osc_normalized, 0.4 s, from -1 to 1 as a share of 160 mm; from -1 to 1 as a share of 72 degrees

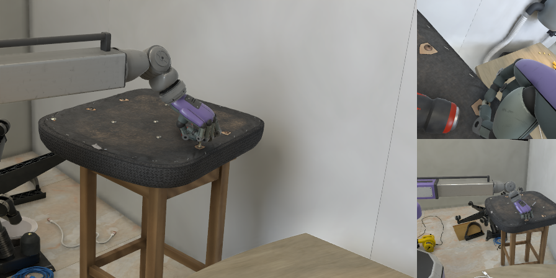R 554 732 209, -1 14 -99, 100 8 0, 0, tips 19 37 103, 20 58 103, 7 34 79, -8 30 73, -17 31 64. Camera 964 -712 783, -24 90 -35, 96 28 7

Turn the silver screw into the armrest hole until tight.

[0.005, 0.007, 0.001, -0.113, -0.072, 0.650, 0.96, -0.003, -0.018, 0.001, -0.003, 0.033, 0.008, 0.000, 0.000, 0.000, 0.000, 0.000, 0.000, 0.000, 0.000, 0.000]
